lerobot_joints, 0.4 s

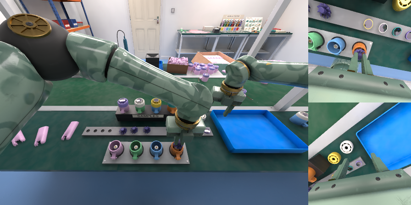R joints 128 50 -119 95 -104 92 -147, 568 -298 94, -1 0 -100, -34 -94 0, 66. L joints 130 -8 -112 95 135 -77 114, 422 -95 85, -1 0 -100, -1 -100 0, 12. Torso joints 168. Base. Head 0 42. Camera 232 0 455, 74 0 -67, 0 -100 0
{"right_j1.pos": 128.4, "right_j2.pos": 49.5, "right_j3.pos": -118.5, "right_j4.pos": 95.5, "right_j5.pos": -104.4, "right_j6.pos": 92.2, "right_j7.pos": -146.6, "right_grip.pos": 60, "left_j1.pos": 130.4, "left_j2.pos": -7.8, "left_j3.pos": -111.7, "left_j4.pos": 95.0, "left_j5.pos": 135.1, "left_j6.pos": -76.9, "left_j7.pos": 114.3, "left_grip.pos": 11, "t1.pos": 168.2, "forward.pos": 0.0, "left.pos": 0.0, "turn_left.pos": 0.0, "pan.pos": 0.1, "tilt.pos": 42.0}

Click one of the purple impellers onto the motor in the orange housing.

{"right_j1.pos": 128.4, "right_j2.pos": 49.5, "right_j3.pos": -118.5, "right_j4.pos": 95.5, "right_j5.pos": -104.4, "right_j6.pos": 92.2, "right_j7.pos": -146.6, "right_grip.pos": 60, "left_j1.pos": 130.0, "left_j2.pos": -7.9, "left_j3.pos": -112.0, "left_j4.pos": 95.1, "left_j5.pos": 134.5, "left_j6.pos": -76.4, "left_j7.pos": 114.4, "left_grip.pos": 0, "t1.pos": 168.3, "forward.pos": -0.2, "left.pos": 0.0, "turn_left.pos": 0.0, "pan.pos": 0.2, "tilt.pos": 42.0}
